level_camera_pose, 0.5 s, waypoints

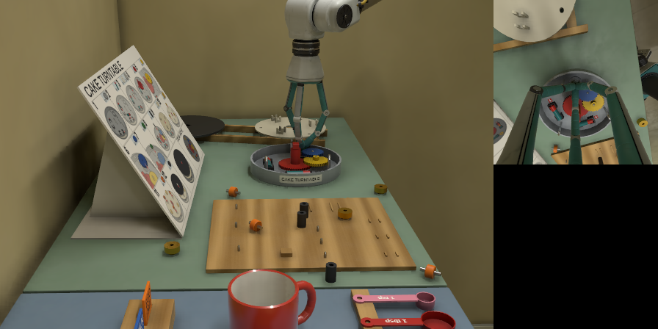R 125 415 1255, -1 100 0, 62 0 -78, 0, tips 0 -6 200, 4 2 199, -5 2 199. Base. Camera 459, 0 35 94, 100 1 0
R531604564499600500562500422000t500500500i500500500m500500500 B500500500

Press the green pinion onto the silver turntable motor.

R532606564500600500562500422080t500541477i450473465m550473465
